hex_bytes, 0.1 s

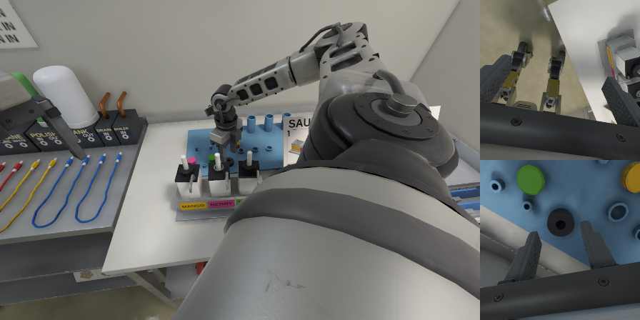R -40 479 495, 0 100 -1, 56 0 83, 48. L -272 202 162, 0 100 0, 49 0 87, 110. Base. Head -61 46. Camera 536, 0 72 70, 100 0 0

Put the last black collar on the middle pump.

7FB7FC8048008008008F5800800800800800800000800800800800800
